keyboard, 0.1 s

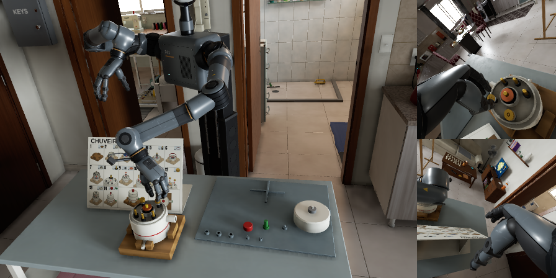R -410 426 1218, 0 100 0, -67 0 -74, 96, tips 17 -13 122, 29 106 123, 6 107 125, -18 107 121. L -245 698 894, 0 100 0, -81 0 59, 19, tips 17 -28 123, 25 -64 125, 6 -64 124, -13 -40 67. Camera 1717, -4 48 88, 100 8 0

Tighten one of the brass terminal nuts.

L> x1 ring 0 0 2
